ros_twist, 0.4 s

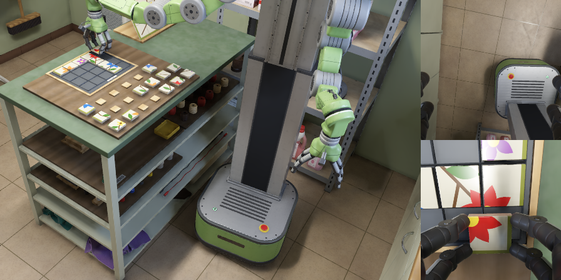R 64 -783 56, 0 0 -100, -17 -99 0, 41, tips 18 -29 146, 18 28 146, -18 28 146, -18 -29 146. L 370 271 50, 0 0 -100, 0 -100 0, 126, tips 18 74 147, 18 -74 147, -18 -74 147, -18 74 147. Base. Camera 1449 265 1034, -71 -25 -66, -40 91 8

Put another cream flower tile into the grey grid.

right_twist: {linear: {x: 0.003, y: 0.000, z: -0.039}, angular: {x: 0.00, y: -0.02, z: 0.00}}
right_gripper: {position: 0.026}
right_thumb: {thumb_x: 0.000, thumb_y: -0.010, thumb_z: 0.004}
right_index: {index_x: 0.000, index_y: 0.012, index_z: 0.009}
right_middle: {middle_x: 0.000, middle_y: 0.015, middle_z: 0.008}
right_ring: {ring_x: 0.000, ring_y: -0.013, ring_z: 0.009}
left_twist: {linear: {x: 0.000, y: 0.000, z: 0.000}, angular: {x: 0.00, y: 0.00, z: 0.00}}
left_gripper: {position: 0.126}
left_thumb: {thumb_x: 0.000, thumb_y: 0.000, thumb_z: 0.000}
left_index: {index_x: 0.000, index_y: 0.000, index_z: 0.000}
left_middle: {middle_x: 0.000, middle_y: 0.000, middle_z: 0.000}
left_ring: {ring_x: 0.000, ring_y: 0.000, ring_z: 0.000}
cmd_vel: {linear: {x: 0.000, y: 0.000}, angular: {z: 0.000}}
